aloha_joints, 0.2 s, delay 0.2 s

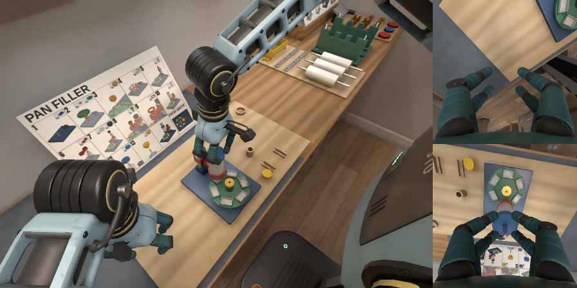R joints 119 1 -121 91 -58 63 155, 419 46 181, 0 0 -100, -15 99 0, 20, tips 19 -18 130, 19 18 131, -19 19 131, -19 -18 131. L joints 83 77 -84 127 -92 91 -80, 380 286 180, 0 1 -100, -64 -77 0, 40, tips 19 28 131, 19 -28 131, -19 -28 131, -19 28 131. Torso joints 717. Base. Camera 204 262 608, 43 -43 -79, -74 -67 -3
[1.453, 1.343, -1.459, 2.214, -1.600, 1.590, -1.394, 0.36, 0.019, 0.028, 0.131, 0.019, -0.028, 0.131, -0.019, -0.028, 0.131, -0.019, 0.028, 0.131, 2.078, 0.019, -2.109, 1.593, -1.011, 1.100, 2.714, 0.18, 0.019, -0.018, 0.130, 0.019, 0.018, 0.131, -0.019, 0.019, 0.131, -0.019, -0.018, 0.131, 0.717, 0.000, 0.000, 0.000]

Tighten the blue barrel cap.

[1.454, 1.343, -1.459, 2.215, -1.600, 1.589, -1.393, 0.36, 0.019, 0.028, 0.131, 0.019, -0.028, 0.131, -0.019, -0.027, 0.131, -0.019, 0.028, 0.131, 2.067, 0.029, -2.092, 1.592, -1.026, 1.120, 2.604, 0.25, 0.019, -0.022, 0.130, 0.019, 0.023, 0.131, -0.019, 0.023, 0.131, -0.019, -0.023, 0.131, 0.717, 0.000, 0.000, 0.000]
